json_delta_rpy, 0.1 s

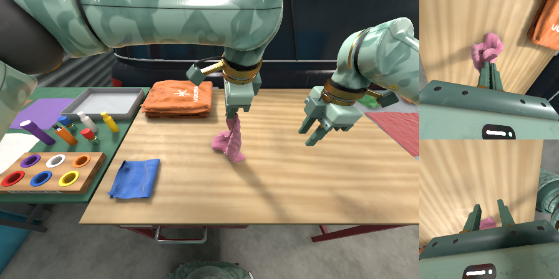R 465 -276 961, 0 0 -100, -100 1 0, 36. L 499 -57 1016, 25 0 -97, 97 0 25, 3. Base. Head 0 49. Camera 197 0 1251, 66 0 -75, 0 -100 0

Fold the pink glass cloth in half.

{"left": {"position": {"x": -10.2, "y": -0.2, "z": -9.0}, "rotation": {"roll": -0.1, "pitch": 1.3, "yaw": 0.1}, "grip": 0.05}}
